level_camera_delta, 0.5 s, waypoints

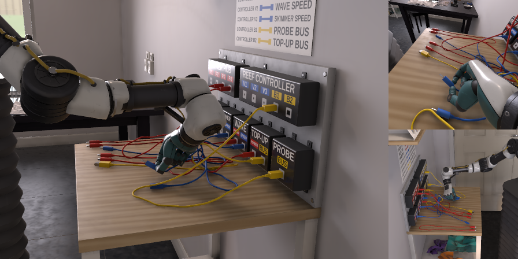R -88 352 911, -48 87 -4, -8 0 100, 0, tips 17 34 107, 19 55 108, 6 45 63, -10 43 56, -22 42 51. Base. Camera 373, 0 26 97, 100 -1 0

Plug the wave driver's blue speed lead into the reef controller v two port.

R499523499500495500499t501508496i501492496m500500500r500500500l500500500 B500500500
